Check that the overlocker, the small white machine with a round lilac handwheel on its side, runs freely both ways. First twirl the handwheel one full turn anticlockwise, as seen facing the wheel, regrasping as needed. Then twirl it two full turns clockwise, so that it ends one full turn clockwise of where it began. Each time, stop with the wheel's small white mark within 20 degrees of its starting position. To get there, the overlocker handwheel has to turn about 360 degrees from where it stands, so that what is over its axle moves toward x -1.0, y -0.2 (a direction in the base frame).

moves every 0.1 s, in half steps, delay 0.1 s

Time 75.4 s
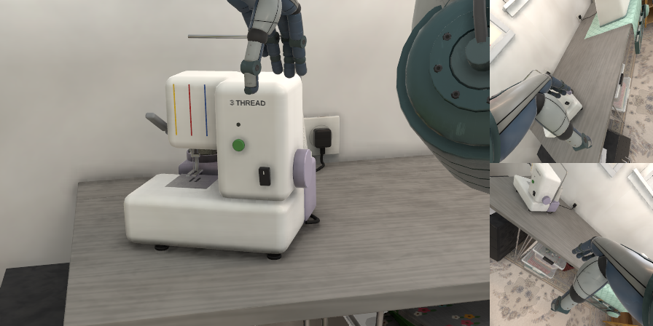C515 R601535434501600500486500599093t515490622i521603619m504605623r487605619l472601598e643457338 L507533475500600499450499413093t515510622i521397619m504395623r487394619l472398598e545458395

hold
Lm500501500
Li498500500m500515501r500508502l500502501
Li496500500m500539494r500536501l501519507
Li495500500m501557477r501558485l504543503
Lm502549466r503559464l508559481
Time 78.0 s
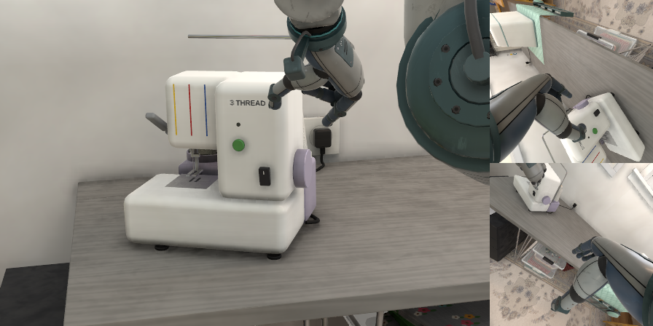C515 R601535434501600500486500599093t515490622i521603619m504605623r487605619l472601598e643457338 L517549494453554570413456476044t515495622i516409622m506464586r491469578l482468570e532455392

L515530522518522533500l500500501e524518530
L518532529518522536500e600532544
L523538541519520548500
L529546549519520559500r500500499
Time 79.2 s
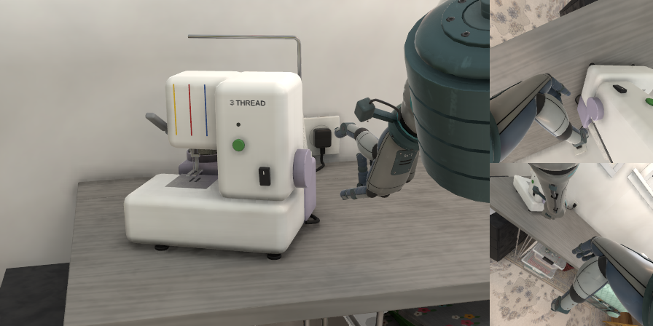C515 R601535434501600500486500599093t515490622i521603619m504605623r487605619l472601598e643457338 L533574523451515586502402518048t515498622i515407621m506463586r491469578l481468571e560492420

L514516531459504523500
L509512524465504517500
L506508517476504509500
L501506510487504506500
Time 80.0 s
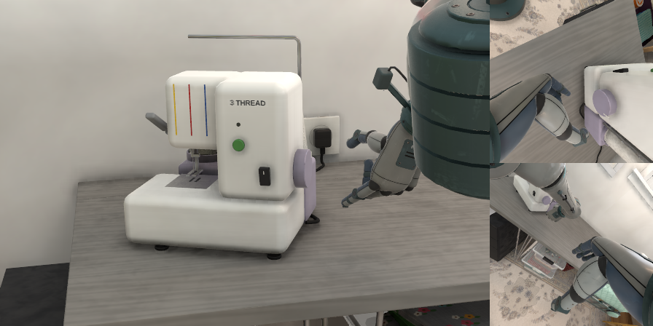C515 R601535434501600500486500599093t515490622i521603619m504605623r487605619l472601598e643457338 L536578529451532581516412545048t515498622i515407621m506463586r491469578l481468571e551508427

L497496501
L490496501501502498500
L478494501
L468492503499504497500
L459490507500506496500
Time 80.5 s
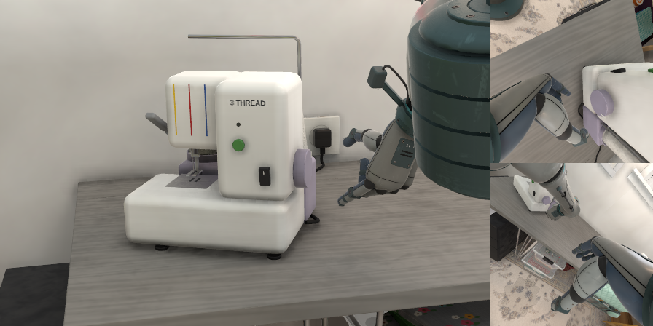C515 R601535434501600500486500599093t515490622i521603619m504605623r487605619l472601598e643457338 L533577529452533581516412545048t515498622i515407621m506463586r491469578l481468571e548505427

L453492510500506496500
L455494511
L460496509
L470498508500502500500
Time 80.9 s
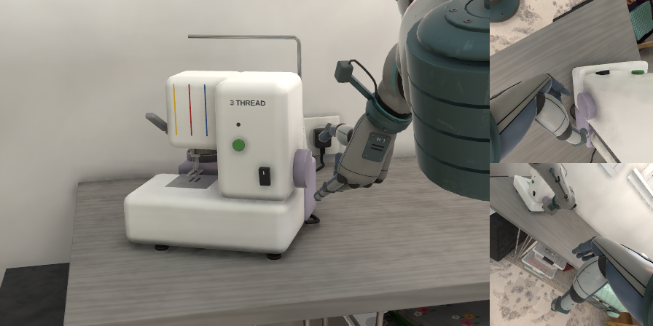C515 R601535434501600500486500599093t515490622i521603619m504605623r487605619l472601598e643457338 L522576532455534583515412545048t515498622i515407621m506463586r491469578l481468571e542503428

L481498505
hold
L497500501
hold
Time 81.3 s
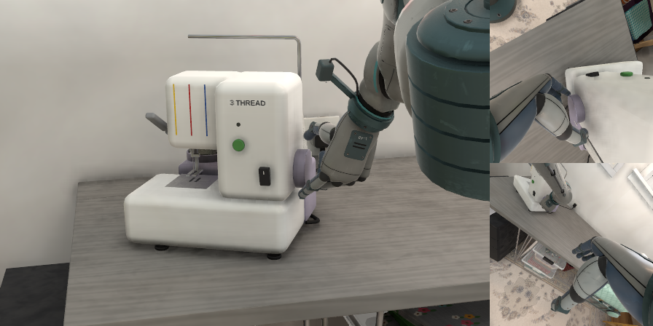C515 R601535434501600500486500599093t515490622i521603619m504605623r487605619l472601598e643457338 L520575532456534583516412544048t515498622i515407621m506463586r491469578l481468571e541503428

hold
Lt500494500i500506501
Lt500488500i500512502
L501500498503498499500i500511501
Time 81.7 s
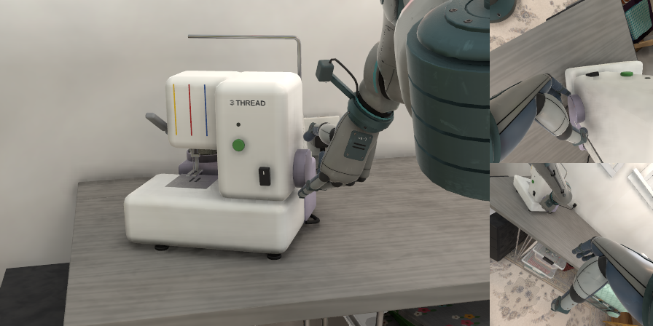C515 R601535434501600500486500599093t515490622i521603619m504605623r487605619l472601598e643457338 L520576532456534583516412544040t515492622i515412622m506463586r491469578l481468571e541503428

Lt500492500i500501500
Lt500502500i500504500l501500500
Lt500491499i501517500m500501497r500501497l501500497
L502500501503500499500t502477495i503532497m500502496r500501496l502501496
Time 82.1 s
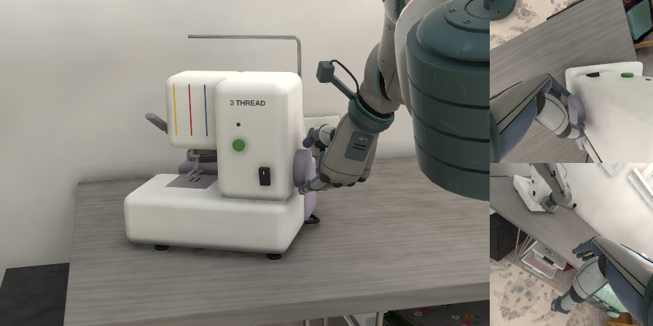C515 R601535434501600500486500599093t515490622i521603619m504605623r487605619l472601598e643457338 L520576532456533583515411543031t515486622i515416623m506464586r491469578l482468570e541503428

Lt503467491i504541493m500502496r500501496l502501496
L502498501510496499500t503471492i504538494m500502496r500501496l502500496
L502500501522492499500t502467489i504542490m500502496r500501496l502500496
L503504502540484495500t503468489m500501496r500501496l501501496
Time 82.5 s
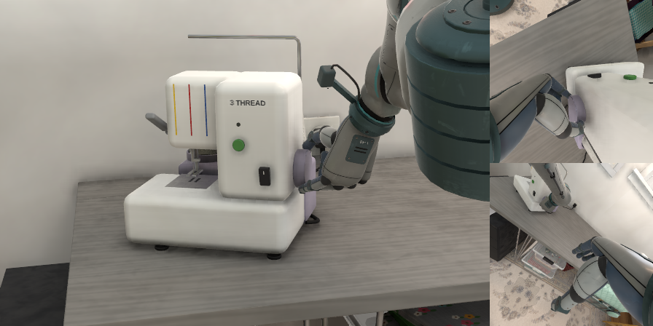C515 R601535434501600500486500599093t515490622i521603619m504605623r487605619l472601598e643457338 L519576532452524584513407533026t514483622i513417623m507467579r492470573l484469563e544502427

L505508503559474490500m500501496r500501496l500501496
L507510504573466482500t504470491i506539493m500501496r500501496l500500497
L508508507583462476500t503475494i505532496m500501496r500501496l500500497
L508506509588460468500t502482496i504525498m500501496r500501496
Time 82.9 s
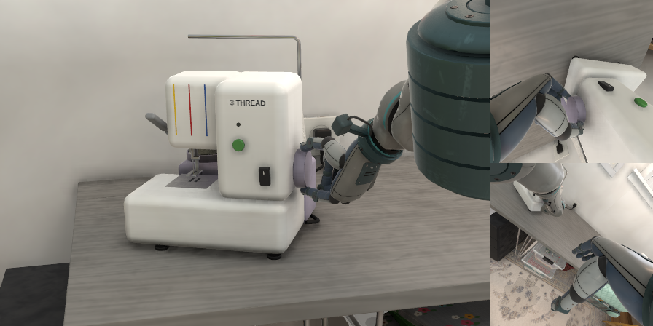C515 R601535434501600500486500599093t515490622i521603619m504605623r487605619l472601598e643457338 L519577532432487572497402480026t515484622i515418623m507468574r492472568l483470559e564511423

L509502512588462460500t502485497i503523498m500500496r500500496l500499498
L510500510587464453500t500486497i501521498
L508498509587468449500m500499497r500500497
L507494508585472445500t499486498r500500497
